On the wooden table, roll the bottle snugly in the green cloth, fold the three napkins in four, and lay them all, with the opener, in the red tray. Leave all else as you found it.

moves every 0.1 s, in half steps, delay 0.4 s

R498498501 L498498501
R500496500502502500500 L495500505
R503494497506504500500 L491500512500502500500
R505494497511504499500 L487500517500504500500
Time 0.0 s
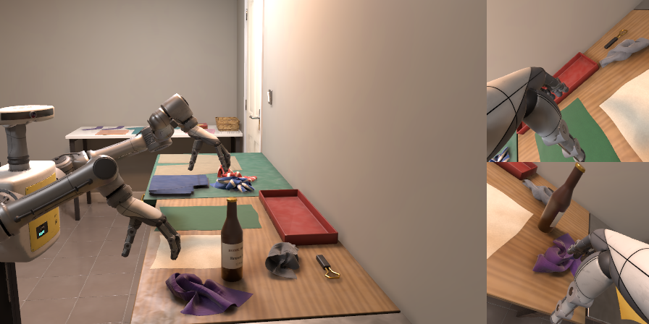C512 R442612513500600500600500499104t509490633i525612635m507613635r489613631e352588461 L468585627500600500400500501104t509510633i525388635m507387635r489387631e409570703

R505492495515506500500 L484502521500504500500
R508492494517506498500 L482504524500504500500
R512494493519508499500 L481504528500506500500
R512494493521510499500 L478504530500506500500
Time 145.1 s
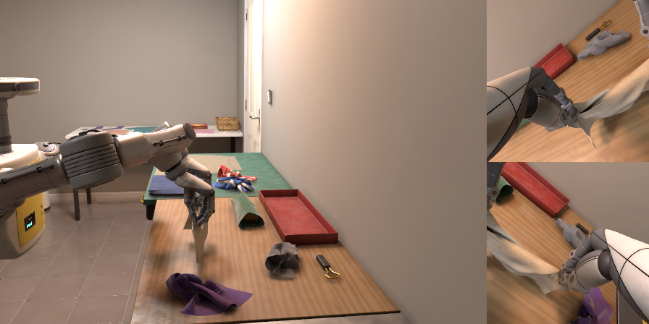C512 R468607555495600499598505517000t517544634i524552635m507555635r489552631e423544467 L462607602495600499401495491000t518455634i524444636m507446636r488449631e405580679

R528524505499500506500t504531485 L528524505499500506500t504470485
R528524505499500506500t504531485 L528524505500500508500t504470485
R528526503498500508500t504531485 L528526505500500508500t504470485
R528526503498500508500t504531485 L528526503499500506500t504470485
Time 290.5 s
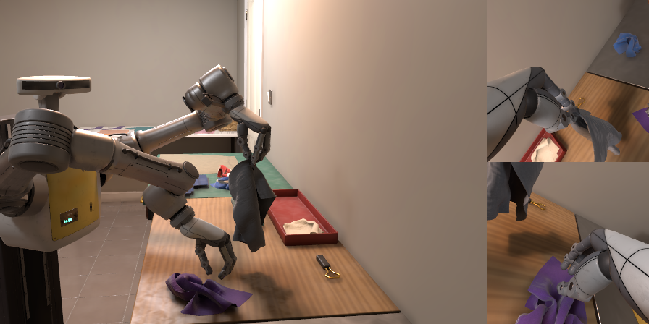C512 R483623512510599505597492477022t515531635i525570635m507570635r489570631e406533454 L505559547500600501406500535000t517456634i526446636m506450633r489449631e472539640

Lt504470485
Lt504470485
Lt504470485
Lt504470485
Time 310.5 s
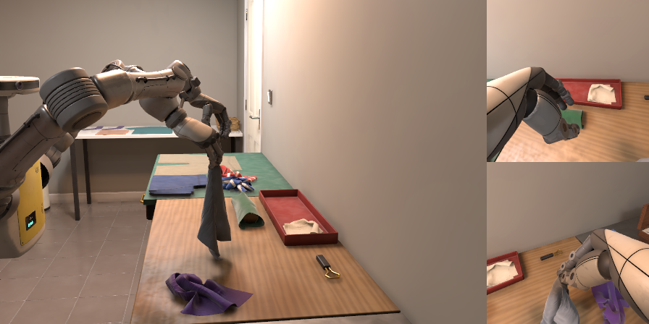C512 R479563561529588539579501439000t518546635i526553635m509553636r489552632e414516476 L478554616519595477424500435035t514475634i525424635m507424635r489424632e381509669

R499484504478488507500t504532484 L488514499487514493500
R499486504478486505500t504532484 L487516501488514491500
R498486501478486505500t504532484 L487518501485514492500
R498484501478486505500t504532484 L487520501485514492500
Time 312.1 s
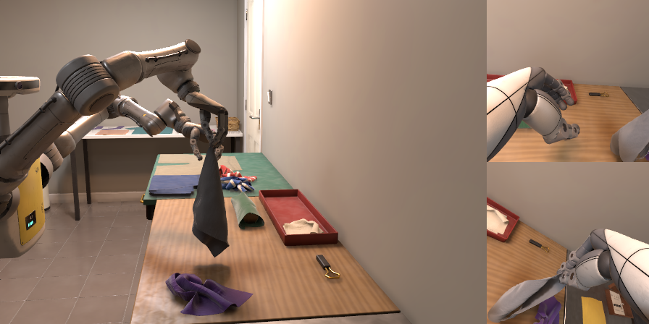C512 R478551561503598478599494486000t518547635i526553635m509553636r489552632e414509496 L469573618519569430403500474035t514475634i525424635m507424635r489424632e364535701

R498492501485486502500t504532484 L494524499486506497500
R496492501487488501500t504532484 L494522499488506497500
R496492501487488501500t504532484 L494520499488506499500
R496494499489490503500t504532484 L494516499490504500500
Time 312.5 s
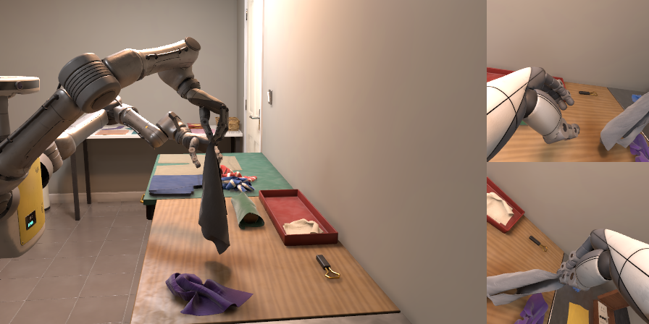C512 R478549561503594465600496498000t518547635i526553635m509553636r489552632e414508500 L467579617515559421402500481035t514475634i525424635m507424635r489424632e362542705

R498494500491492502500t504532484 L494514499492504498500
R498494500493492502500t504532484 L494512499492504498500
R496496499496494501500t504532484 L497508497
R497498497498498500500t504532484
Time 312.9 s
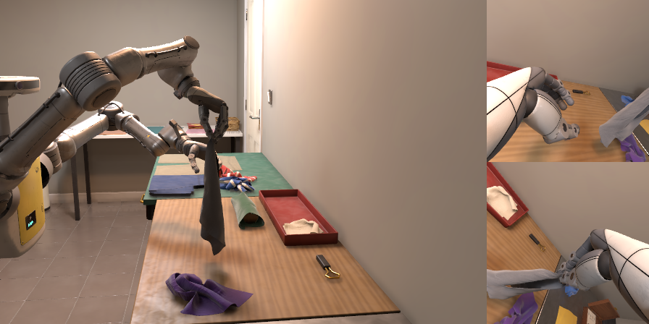C512 R478548562505589456600498508000t518547635i526553635m509553636r489552632e413507503 L466584618512551415401499486035t514475634i525424635m507424635r489424632e362548707

Rt504532484
Rt504532484
Rt504532484
Rt504532484
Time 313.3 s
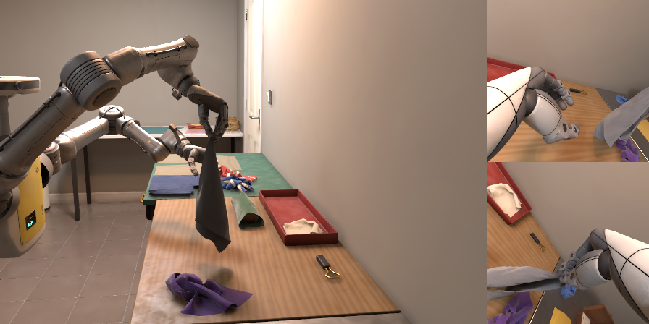C512 R478547562506587452599500513000t518547635i526553635m509553636r489552632e413507504 L466586618511547412401500488035t514475634i525424635m507424635r489424632e362553708

Rt504532484
R498498493t504532484 L500498494
Rt504532484
Rt504532484
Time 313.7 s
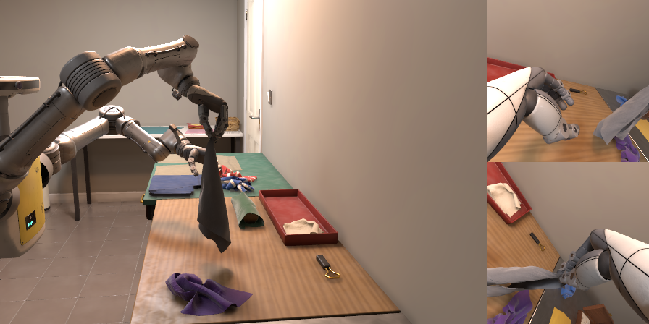C512 R478547562506587452599500513000t518547635i526553635m509553636r489552632e413507504 L466586617511547413401500488035t514475634i525424635m507424635r489424632e362553708

Rt504532484
Rt504532484
Rt504532484
Rt504532484
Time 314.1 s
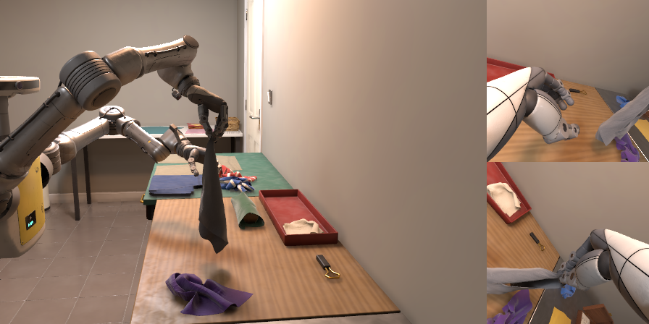C512 R478547561506587452599500512000t518547635i526553635m509553636r489552632e413507503 L466586617511547413401500488035t514475634i525424635m507424635r489424632e362553708

Rt504532484
Rt504532484
Rt504532484
Rt504532484
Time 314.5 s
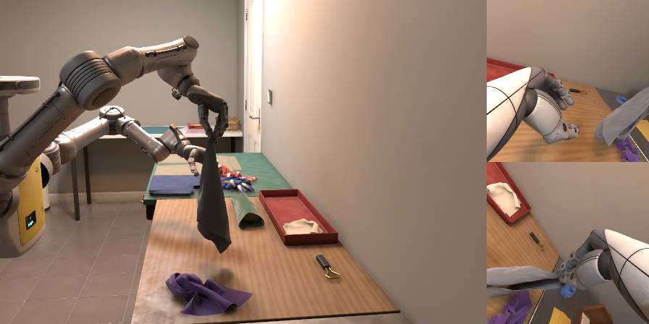C512 R478547561506587452599500512000t518547635i526553635m509553636r489552632e413507503 L466586617511547413401500487035t514475634i525424635m507424635r489424632e362553708

Rt504532484
Rt504532484
Rt504532484
Rt504532484
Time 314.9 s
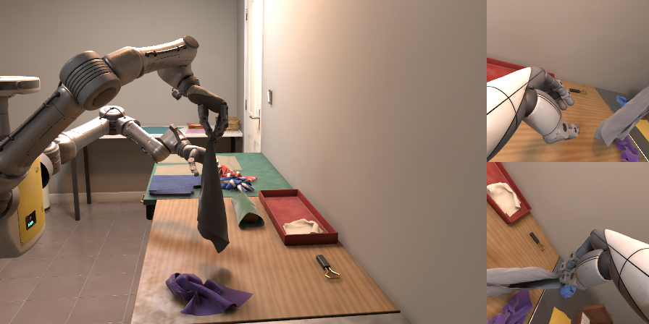C512 R478547561506587452599500512000t518547635i526553635m509553636r489552632e413507503 L466586617511547413401500487035t514475634i525424635m507424635r489424632e362553708

Rt504532484
Rt504532484
Rt504532484
Rt504532484
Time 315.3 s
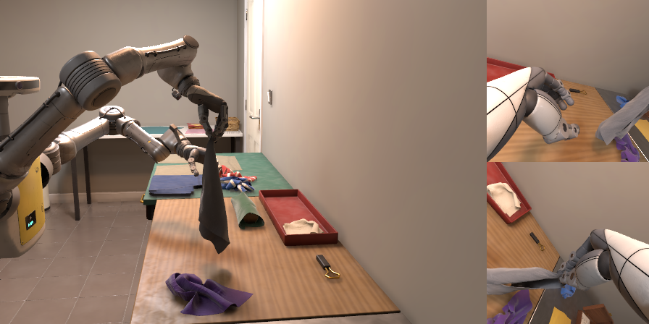C512 R478547561506587452599500512000t518547635i526553635m509553636r489552632e413507503 L466586617511547413401500487035t514475634i525424635m507424635r489424632e362553708

Rt504532484
Rt504532484
Rt504532484
Rt504532484
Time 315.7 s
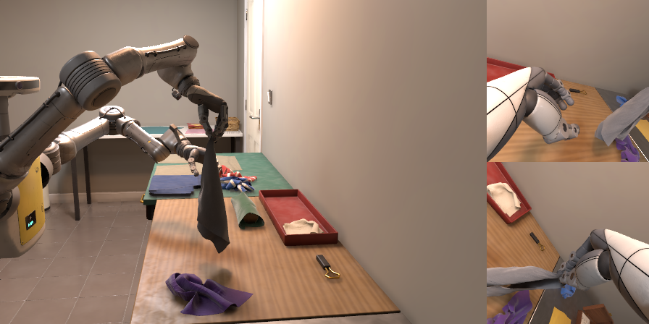C512 R478547561506587452599500512000t518547635i526553635m509553636r489552632e413507503 L466586617511547413401500487035t514475634i525424635m507424635r489424632e362553708

Rt504532484
Rt504532484
Rt504532484
Rt504532484
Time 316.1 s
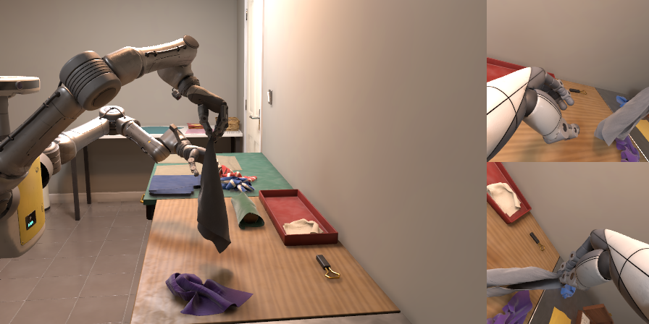C512 R478547561506587452599500512000t518547635i526553635m509553636r489552632e413507503 L466586617511547413401500487035t514475634i525424635m507424635r489424632e362553708

Rt504532484
Rt504532484
R497498497498500501500t504532484
R497500497493502504500t504532484
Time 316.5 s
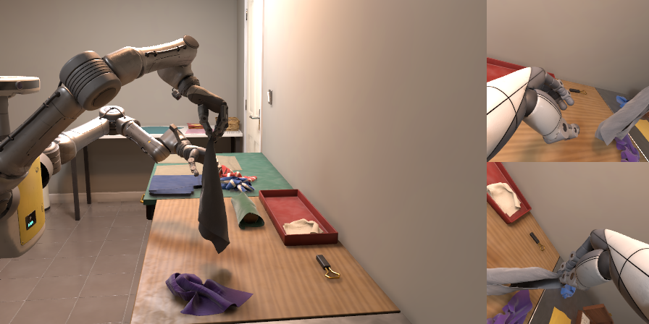C512 R478547561506587452599500512000t518547635i526553635m509553636r489552632e413507503 L466586617511547413401500487035t514475634i525424635m507424635r489424632e362553708

R496500499483504510500t504532484
R496502499476506515500t504532484
R494502499471508516500t504532484
R492502498471508517500t504532484
R492502498471508517500t504532484e496510573
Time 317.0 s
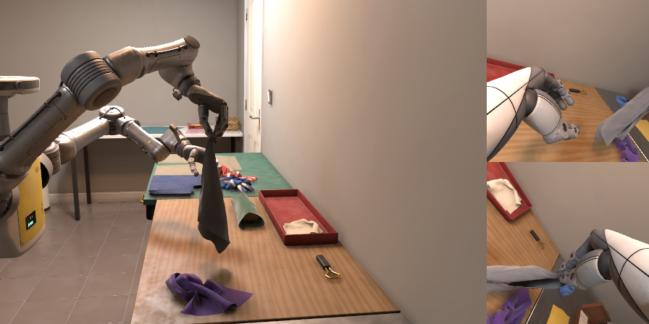C512 R478547561503585448599503511000t518547635i526553635m509553636r489552632e413507505 L466586617511547413401500487035t514475634i525424635m507424635r489424632e362553708

R493504496469508517500t504532484e491510578
R493502496471508517500t504532484e491514576
R494502499476506515500t504532484e492516564
R495500497481504510500t504532484
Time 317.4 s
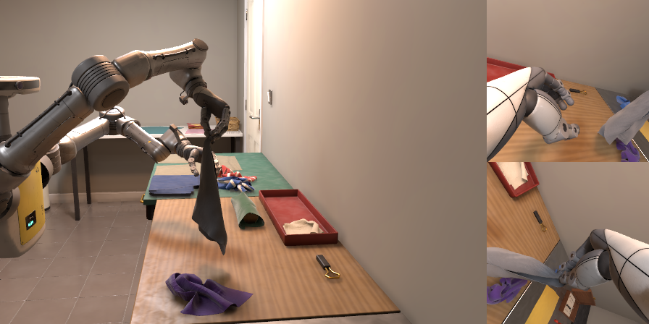C512 R476548561489572432598518503000t518547635i526553636m509553636r489552632e414509517 L466586617511547413401500487035t514475634i525424635m507424635r489424632e362553708

R495500495490502506500t504532484
Rt504532484
Rt504532484
Rt504532484
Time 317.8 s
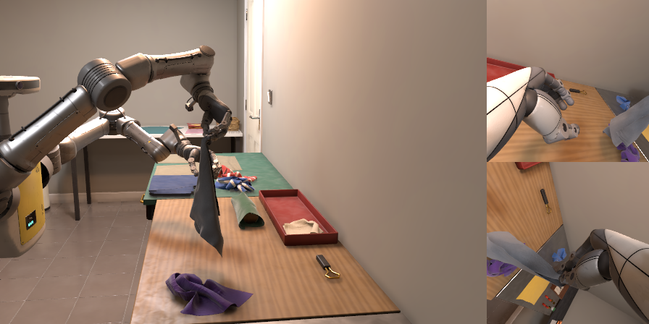C512 R475548560477556420595530493000t518547635i526554636m509553636r489552632e412510532 L466586617511547413401500487035t514475634i525424635m507424635r489424632e362553708

Rt504532484
Rt504532484
R499498498t504532484
Rt504532484
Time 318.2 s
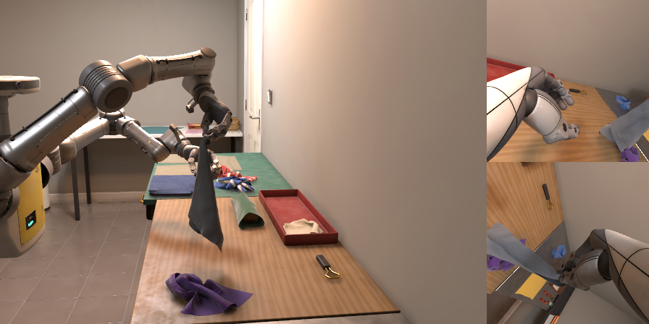C512 R475548560475553419595531492000t518547635i526554636m509553636r489552632e412511534 L466586617511547413401500488035t514475634i525424635m507424635r489424632e362553708

Rt504532484
Rt504532484
Rt504532484
Rt504532484
